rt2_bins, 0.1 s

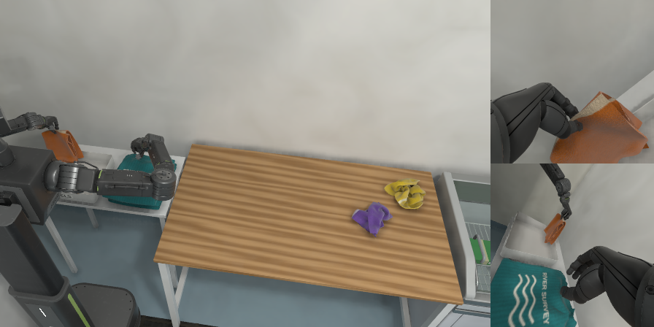R 473 -261 314, 12 17 -98, 56 80 21, 22, tips 13 22 104, 18 57 105, 3 57 105, -10 57 102, -24 59 92. L 647 241 236, 16 0 -99, -99 -1 -16, 3, tips 11 -25 105, 18 -39 104, 7 -42 105, -11 -41 103, -23 -40 92. Base. Camera -791 -888 1651, 69 7 -72, 13 -99 3

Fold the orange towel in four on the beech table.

0 128 128 128 128 128 128 184 128 128 128 128 128 128 128 128 128 128 128 128 128 128 128 128 128 124 128 128 128 255 128 128 128 128 128 128 128 128 128 128 128 128 128 128 128 128 128 128
